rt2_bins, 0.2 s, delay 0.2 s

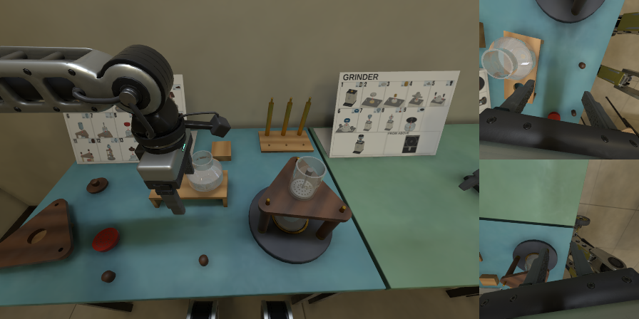R 277 -396 252, -6 17 -98, -93 -37 0, 38. L 327 110 203, 0 -1 -100, -100 0 0, 84. Base. Head 0 46. Camera 121 0 495, 69 0 -72, 0 -100 0

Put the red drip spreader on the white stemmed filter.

0 128 128 128 128 128 128 167 122 168 110 128 128 128 60 128 128 128 128 128
